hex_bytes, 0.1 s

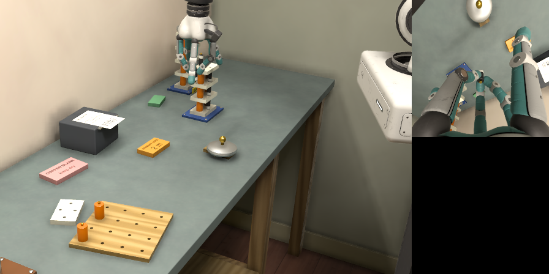R -4 481 1445, 0 100 -1, -92 1 39, 6, tips 0 -11 146, 95 -30 143, 7 9 146, -6 9 147, -96 -31 142. Camera 673, 2 43 90, 100 -5 0

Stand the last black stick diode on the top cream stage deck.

6D78217BD800800800ED880080080080080080080D80080D800800800800800800
